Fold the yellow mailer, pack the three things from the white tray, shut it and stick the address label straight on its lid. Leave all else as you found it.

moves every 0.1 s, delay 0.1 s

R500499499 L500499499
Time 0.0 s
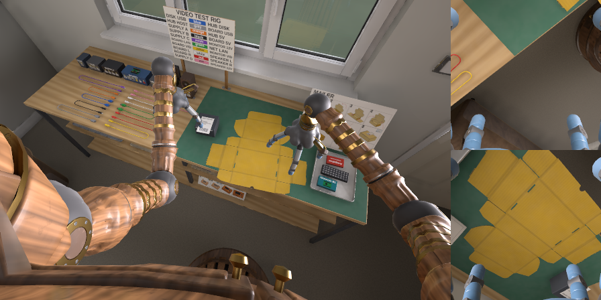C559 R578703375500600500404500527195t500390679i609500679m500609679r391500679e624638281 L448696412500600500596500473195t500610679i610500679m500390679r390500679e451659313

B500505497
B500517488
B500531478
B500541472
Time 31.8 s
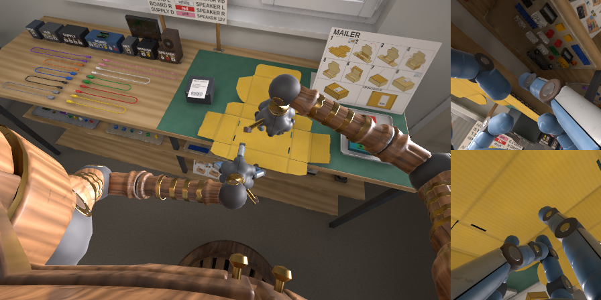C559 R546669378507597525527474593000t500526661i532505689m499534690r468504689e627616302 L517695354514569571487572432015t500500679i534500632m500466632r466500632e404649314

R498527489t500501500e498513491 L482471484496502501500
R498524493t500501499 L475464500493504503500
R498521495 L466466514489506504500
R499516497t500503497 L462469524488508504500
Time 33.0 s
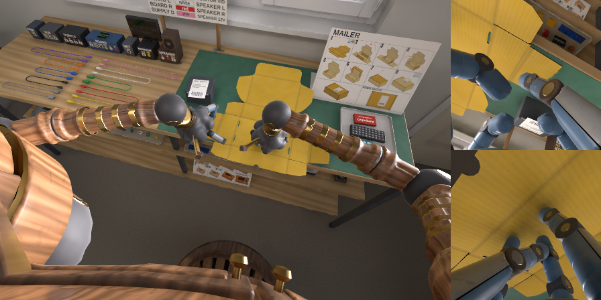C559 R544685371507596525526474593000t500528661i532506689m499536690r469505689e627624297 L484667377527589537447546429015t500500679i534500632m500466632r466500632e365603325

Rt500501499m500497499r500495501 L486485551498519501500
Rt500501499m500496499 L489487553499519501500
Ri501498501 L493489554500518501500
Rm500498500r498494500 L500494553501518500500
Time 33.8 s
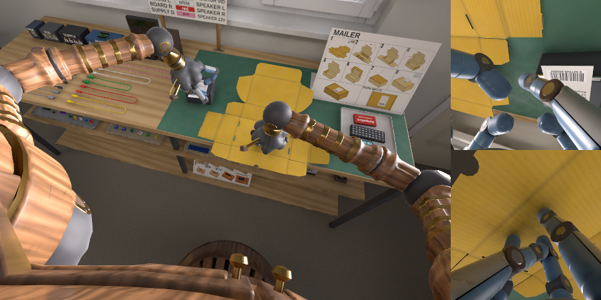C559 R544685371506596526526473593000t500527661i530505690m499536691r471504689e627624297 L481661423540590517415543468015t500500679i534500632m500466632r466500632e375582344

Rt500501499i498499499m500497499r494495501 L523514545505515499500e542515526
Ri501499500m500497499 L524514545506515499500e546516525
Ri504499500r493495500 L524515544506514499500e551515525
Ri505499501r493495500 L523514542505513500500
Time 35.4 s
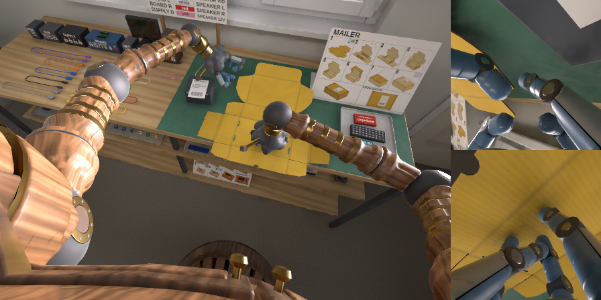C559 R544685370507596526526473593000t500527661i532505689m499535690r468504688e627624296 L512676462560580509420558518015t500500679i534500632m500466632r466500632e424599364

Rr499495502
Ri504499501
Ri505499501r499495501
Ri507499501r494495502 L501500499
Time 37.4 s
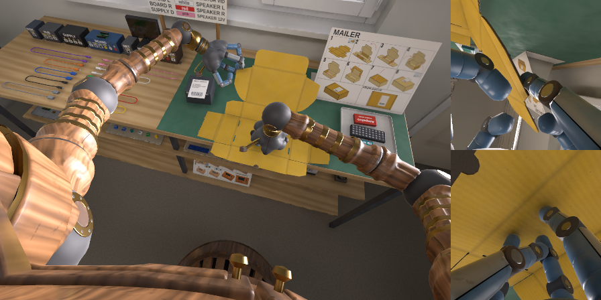C559 R544685370508596528526471592000t500527661i532505689m499535690r469503689e627624296 L518655444579560490456567560016t500501680i534500632m500466632r466500632e413605358

R501509496510501497500r482495502 L490478462506525504500e497484505
R502510496511501496500i505499502r492496502 L491484461505523505500t500497498e496485504
R502510497511501496500i506499502r492495503 L491489459504520505500e493489502
R502510498511501496500i507498502r493495503 L490493457503516506500e488493498
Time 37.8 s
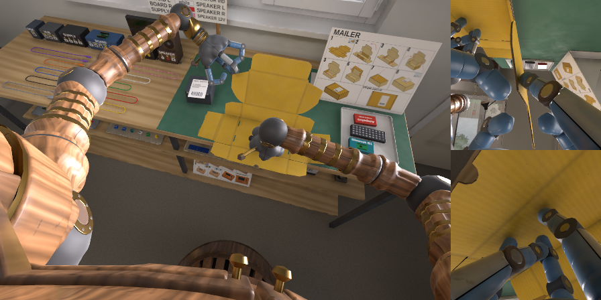C559 R543686369511590543524456586000t500527661i530506689m499535690r465503687e629626293 L514646427568568471477557579016t500501680i534500632m500466632r466500632e408598359

R501510498511501496500i508498502r493495503 L489497457503513506500t500497498e484497494
R501511498513500496500i508498502 L490503458503510506500e483500492
R501511498515500496500i508497502r492495503 L490508458502507505500e482503490
R501511499516500496500i508496501r492494503 L490512459501504504500e480507486
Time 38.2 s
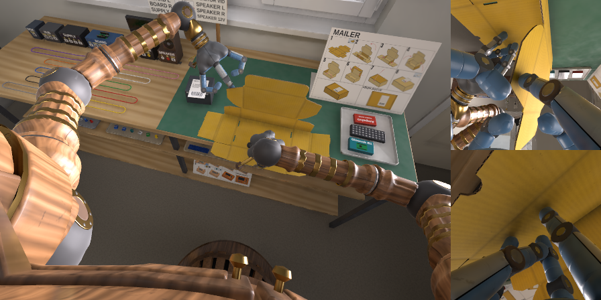C559 R543686369517579558522439576000t500527661i533507690m499535690r467504687e629628291 L508645408555575464488550586014t500500678i534500632m500466632r466500632e399597356

R501511499517500496500i505495501r493493503 L490516460501502504500e479510483
R501511498517500496500 L490520462502501503500e481512483
R501510498515499496500i502494500r494490502 L491524464502501503500t500499500e483514482
R501509499512499497500i505494501r491489503 L492528467501501503500e487515483
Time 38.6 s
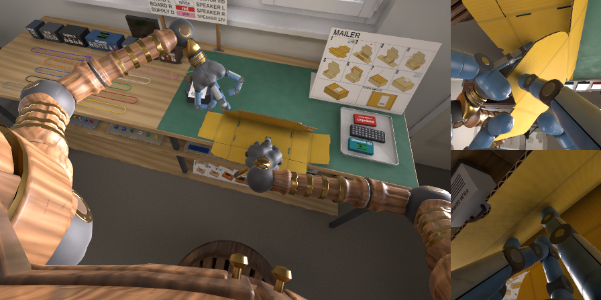C559 R543688368522560576517420558000t500527661i534508690m499535690r466507689e627631289 L503653391550579465488546588014t500499678i534500632m500466632r466500632e389601348

R502507499509500498500i503493500r492489502 L494527473501500503500e490513486
R502506499i506493501r495488502 L497517484
Ri504493500r493487501 L500505494t500501500
Ri506492500r497486501 Lt500501501
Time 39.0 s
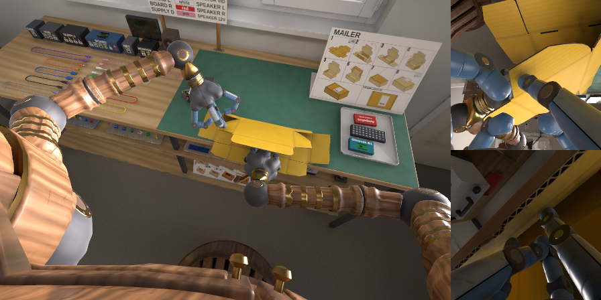C559 R543689368524548585513412546000t500527661i533507690m499535690r465508691e626633288 L501663380547582467487544589013t500498678i534500632m500466632r466500632e384606341

R502504500i504492500r496485501
R502504500498500501500i506492500r496484500 L502496502t500501501
R502503501494500502500i504491499r495484500 L505484515499500499500
R502501501489500504500i505491499r496483500 L508471528498500497500t500503502
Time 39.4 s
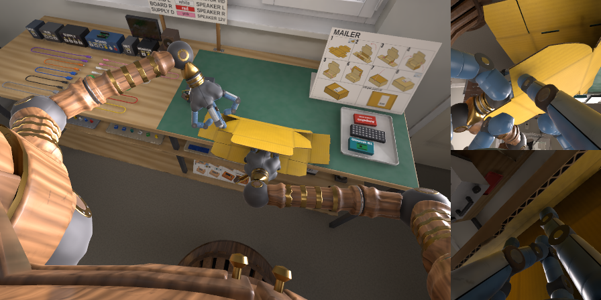C559 R543689368524548585513412546000t500527661i533507690m499535690r465507691e626633288 L501662380547582466487544589013t500498678i534500632m500466632r466500632e384606342

R503500502483501505500i509491500r498483500e506492502 L511468537497501497500t500505502e522482524
R503500503479501506500i507490499r495483500 L513471543497500496500t500503501e527481526
R502500503477500507500i498490497r496482500 L514476548497498495500t500500499e530486524
R501501503476500507500i502490500r493482500 L514483550497496495500t500500499e533491522
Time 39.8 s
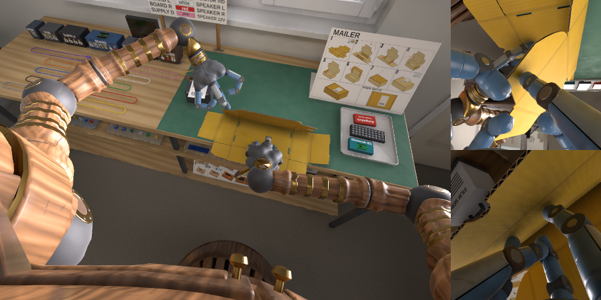C559 R544688369521565573518424563000t500527661i538507689m499535690r468506690e628630289 L505650396550578463489548587017t500502680i534500632m500466632r466500632e393599351

R500502502478500507500i500490501r493481500 L515490555497493494500t500499499e536494520
R500503501481500506500i500489502r492481500 L516497557496489493500t500499500e538497518
R501504501483500506500i500489502r493480499 L516506555496483493500e533504512
R501505500484500505500i500489501r492481499 L514514551496479494500e526510505
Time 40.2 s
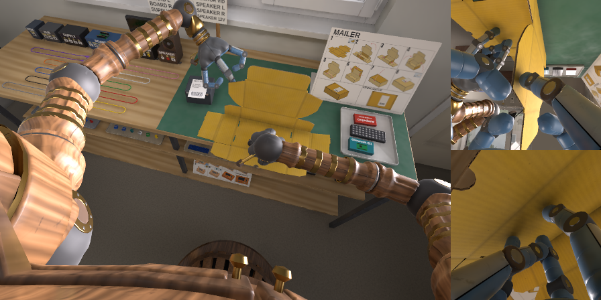C559 R544686370515585551523447581000t500527661i537507688m499535690r468506690e628627292 L512644420561570463486555582016t500501679i534500632m500466632r466500632e408596360

R500506500485500505500i499489501r490481499 L512521545495477495500e522513502
R500504500485499505500i498490500r492481498 L509524540495476496500e517515501
R503493501483498505500i498489500 L497521532495480498500
R506484502483496505500i498490500r495484500 L482515523497485499500
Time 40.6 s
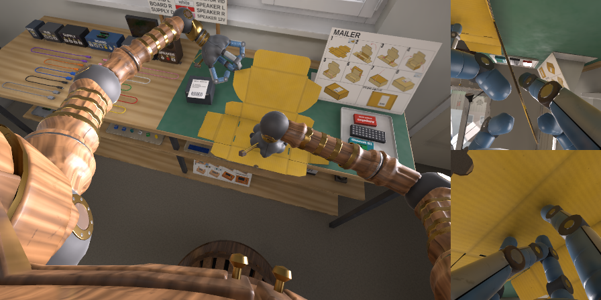C559 R544685371510594534525465590000t500527661i536505690m499535690r464502688e628624295 L518652441575562479466564569015t500500679i534500632m500466632r466500632e418600362

R507483506489491503500i498500500r491498502 L470506516499491499500
R507488506494486501500i497508500r506509502 L466501507500495500500
R506494505497486501500i498509500r510511501 L474498494498492503500e473501490
R505498504499488501500r512512500 L484497482495487506500
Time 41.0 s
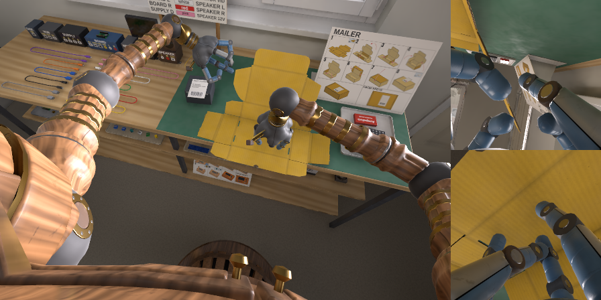C559 R546680372503598518513482597000t500527661i534499690m499535690r456490690e629618299 L506656449579561488458567561015t500500679i534500632m500466632r466500632e415603359

R504499503500490500500r507509499e505490503 L488496477494485507500
R505499504500488500500 L487495474493482508500e459495481
R506499505500486500500 L484495471491479509500e455483481
R506499506500484500500 L482495467490477509500e457477482
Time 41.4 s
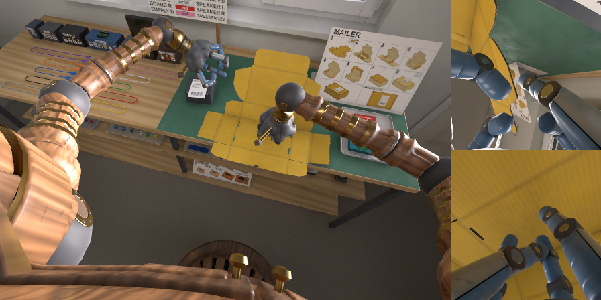C559 R548679374500599517495483598000t500527661i533505690m499535690r468503689e632614299 L500655441573568500438566542015t500500679i534500632m500466632r466500632e395603350

R506499506500484500500 L482495466490477510500
R507499505499484500500 L483495466490477510500
R507499505500484500500 L483495467489477510500
R506499506500484500500 L484496466489477509500
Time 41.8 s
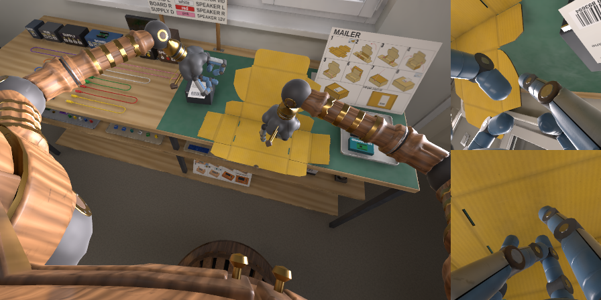C559 R550679377497599516474484595000t500527661i532505690m499535690r468503689e634610300 L492654429562578513421560512015t500500679i534500632m500466632r466500632e376591342

R506499506500484500500 L486498463490476509500e487493490
R506499506500484500500 L488500460491475508500e491509488
R507498506500484500500 L492503456492475506500e492511488
R507499506499483500500 L497508451494475504500e494511489
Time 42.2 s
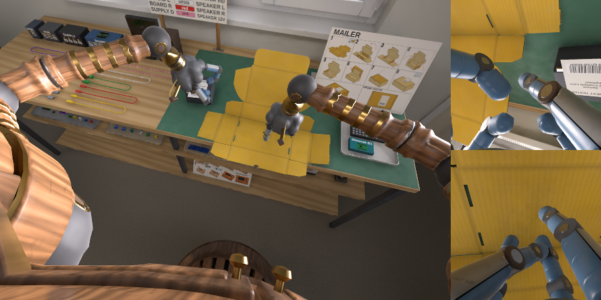C559 R553679380493599514449484584000t500527661i532505690m499535690r468503689e636606301 L484653411542588521418547468015t500500679i534500632m500466632r466500632e368587336

R507499506499483500500 L504513449497477502500e497518489
R506499506500483500500 L510517449500480500500e499528487
R506499506500483500500 L512519450502482499500e502536485
R507499506500482500500 L513519450503482498500e508542484
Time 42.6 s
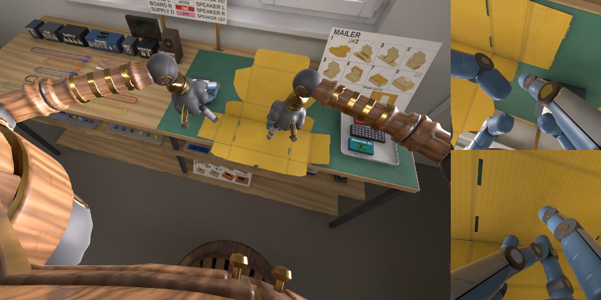C559 R556679383490599510428485568000t500527661i532505690m499535690r468503689e637602303 L484659390531590530433543440015t500500679i534500632m500466632r466500632e365595329

R507499507500482500500 L514519450503482497500e512545484
R506499507500483500500 L515519451503483497500
R506499506500483500500 L517521453504483498500
R506500506500483500500e497493506 L520524455505483498500
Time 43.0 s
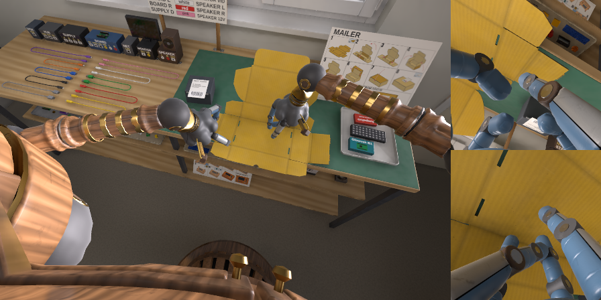C559 R558678387487599507412486546000t500527661i532505690m499535690r468503689e637598305 L489667369526587542454550426015t500500679i534500632m500466632r466500632e369614321

R505510504500487500500e495498505 L526527460507485497500
R503520502500492500500 L531529466509487497500e540539498
R502521501 L534532472510489498500e545537501
R501515500 L537534477511491498500e547539495
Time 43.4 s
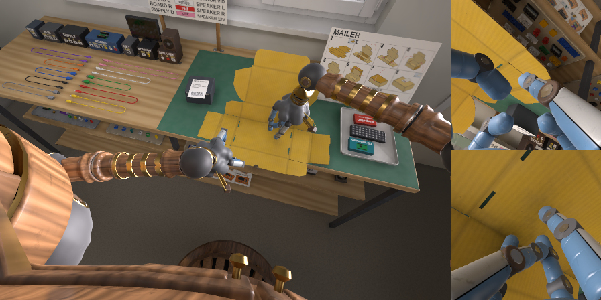C559 R560683389486599503405486528000t500527661i532505690m499535690r468503689e635598307 L500679353519580556475560424015t500500679i534500632m500466632r466500632e384635316

R500509498i499500500r499500500 L534536484510493497500e542533491
L528537491508495498500
L516525497505497499500
Rr499499501 L506509500
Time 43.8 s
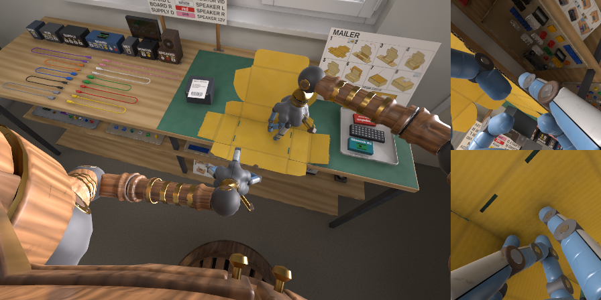C559 R560685390486599504405486527000t500527661i532506690m499535690r469505689e634599307 L514694347514571570486571431015t500500679i534500632m500466632r466500632e401649314

hold
Ri500498500r498498501 L499500500
L499500501
R499510498r497498501 L502499510
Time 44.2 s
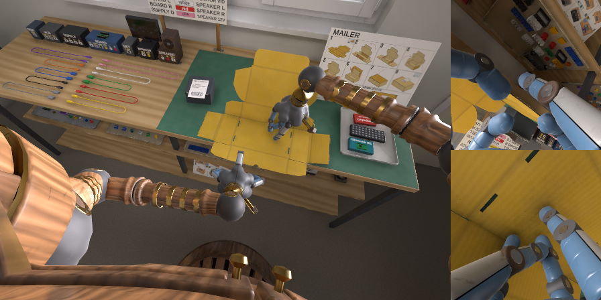C559 R561685390486599504405486527000t500527661i533506690m499535690r470504689e635599307 L515696346514569571487572432015t500500679i534500632m500466632r466500632e403650313

Rr496498501 L504499519
Ri499498499 L505499522
L505498520
Rr495497501 L504494512
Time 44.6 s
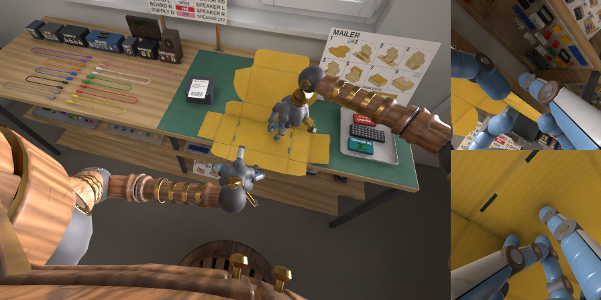C559 R560685390486599504405485527000t500527661i533506690m499535690r470504689e635599307 L517696353513569571487572432015t500500679i534500632m500466632r466500632e404650314

Ri497498499 L501489505
Rr494497502 L500484501
Ri496497499r494497502 L500479502t500499499
Rr493497502 L502476505
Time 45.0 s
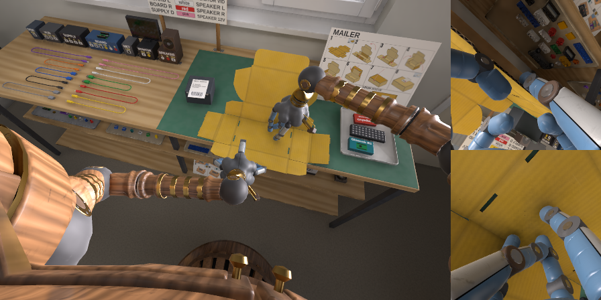C559 R560685390486599504405485527000t500527661i534506689m499535690r470504689e635599307 L518691357514569571487572432017t500502680i534500632m500466632r466500632e405650315

L503475509t500495497
Ri496497499r492497501 L504477514
R500510499i496497500 L506479518
Ri496497500r492498501 L508483522500500500500t500491495
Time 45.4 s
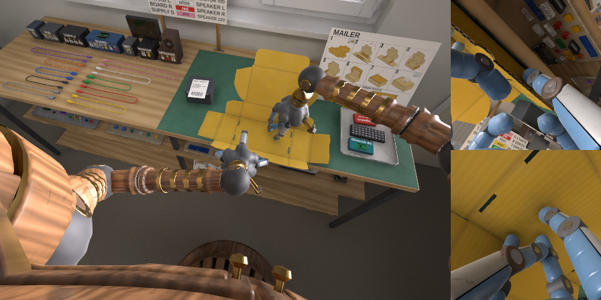C559 R560685390486599504405485527000t500527661i532506689m499535690r470503690e635599307 L519683360514570570487572432023t500508682i534500632m500466632r466500632e407650316

Ri496497500 L509488525499500500500t500490495
Ri499496500r491498501 L509494526498500500500t500489494e510498509
Rr490498501 L508499525497500500500t500489495e509497510
Rr490498501 L507503523497500500500t500489494
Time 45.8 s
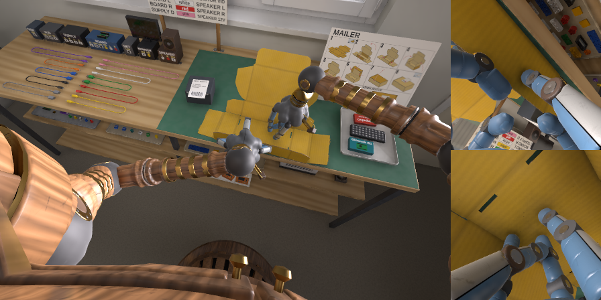C559 R560685390486599504405485527000t500527661i530507689m499535690r470503690e635599307 L522677371513572568486570430019t500504681i534500632m500466632r466500632e412650319

Ri501494501r490499500 L506506520497500500500t500490494
Ri502494501 L504508516498500500500t500492495
Ri502494501r489499499 L503507511498501500500t500496498
Rr492498500 L501505506t500499499
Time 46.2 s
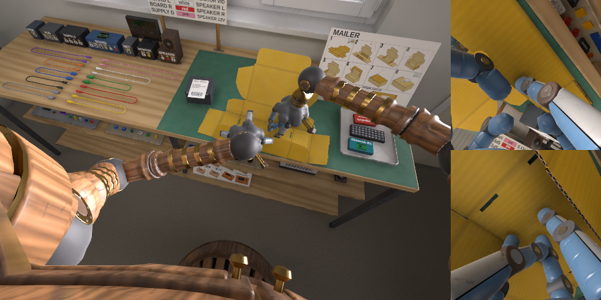C559 R560685390486599505405485527000t500527661i530506689m499535690r468503689e635599307 L524679379512575565486566426008t500494675i534500632m500466632r466500632e415650321

Ri503494501r485498502 L500502503500500500500t500501501
Rr495498502
Lt500503502
Ri504493501r496499502 L499501500
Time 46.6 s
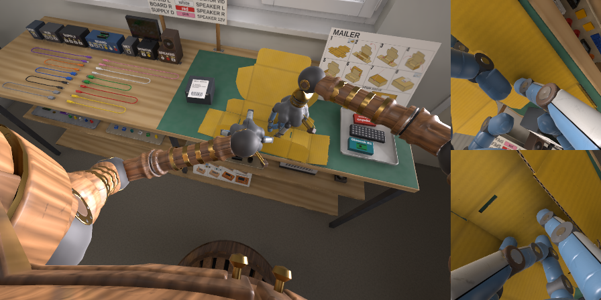C559 R560685390486599504405485527000t500527661i528506689m499535690r465503688e635600307 L525680380513576564485565425007t500492674i534500632m500466632r466500632e415650322

Ri505493501 L497497492502500500500t500504502
Ri505493501r496499502 L495492483504500499500t500506503
Ri506493501 L493492475505499499500t500508504e491501494
Ri506493501r489499503 L492496471506499499500t500508505
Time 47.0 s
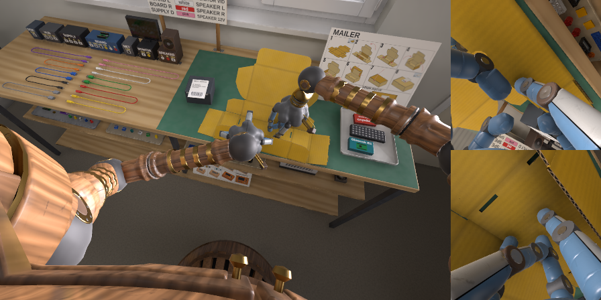C559 R560685390486599504405485527000t500527661i529506689m499535690r466503688e635599307 L524679378513574565486567427008t500493675i534500632m500466632r466500632e413650320

Ri507493501r492499502 L492503470
Rr493499502 L490507470t500504502
Rr494499502 L482493475495503502500t500499500
L473474481489507503500t500498499
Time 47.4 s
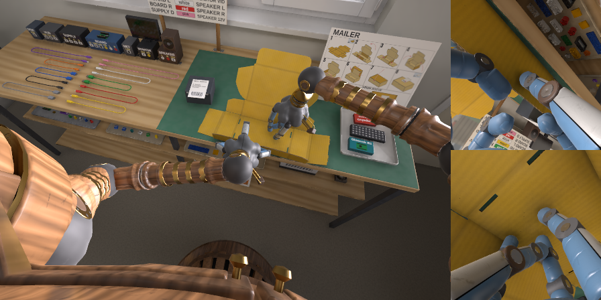C559 R560685390486599505405485527000t500527661i531506689m499535690r467503689e635599307 L520678364514570570487572431017t500502680i534500632m500466632r466500632e408650316

Ri506493502r496499501 L469468494488515505500
R500509497 L469472508490523505500
R500502497r495500501 L474481519493528505500
R499493495 L479488524496530504500e446443513
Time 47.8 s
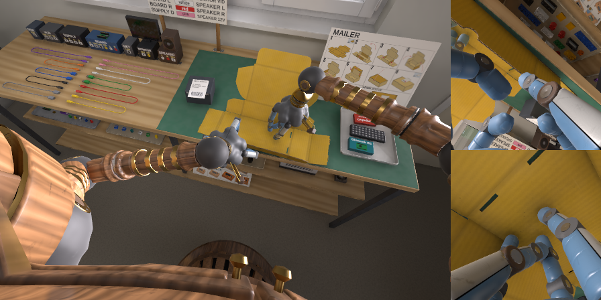C559 R560685390486599505405485527000t500527661i531505689m499535690r468503689e635599307 L507667361523580555467560427015t500500679i534500632m500466632r466500632e392639319

R496488488500500503500 L482490527497530503500e451439512
R493487479502500507500i500503500r502500500 L482490527497530502500e458437510
R491494475502500508500i497506499r504500499 L483490527498531501500
R491502476502500507500i496506499 L483491528498531501500
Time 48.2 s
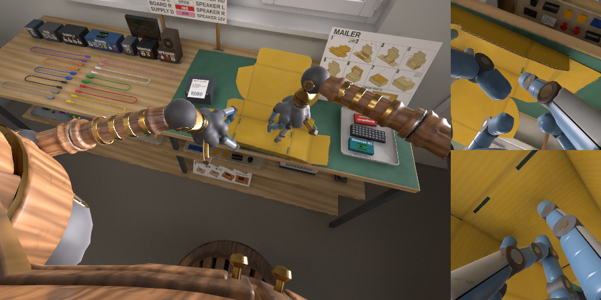C559 R558681385482598505406481527000t500527661i536499691m499535690r464503691e639600301 L500663371539584537434554447015t500500679i534500632m500466632r466500632e371614323

R494508485501500504500 L484491529498529502500
R498511495 L486491528498527502500
R500511499 L486492527498527501500
R500510499 L486492526498526501500
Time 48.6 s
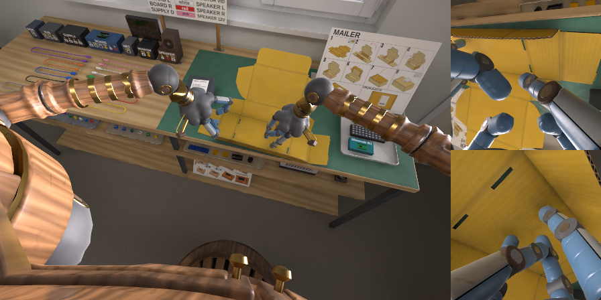C559 R555684379475597507407474527000t500527661i532505690m499535690r468503689e642605296 L493660383547587515416550479015t500500679i534500632m500466632r466500632e364589331

R500508498 L487491526499526502500
L487493527499528502500
L489494525499525502500
L495496514499514501500
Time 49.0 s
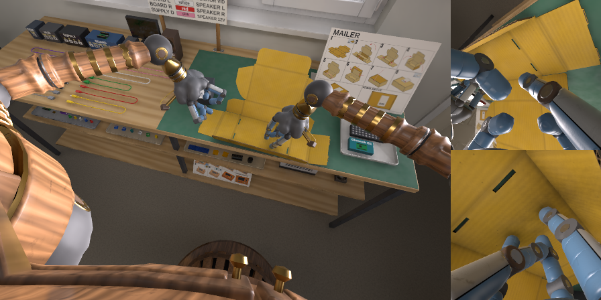C559 R556685379475597508407474527000t500527661i532506689m499535690r469504689e641606296 L488657393548588497413548509015t500500679i534500632m500466632r466500632e369582339

R499508498
Ri499498500r498498501
hold
Ri499497500 Lt500503501i501500502m500499502r499500502
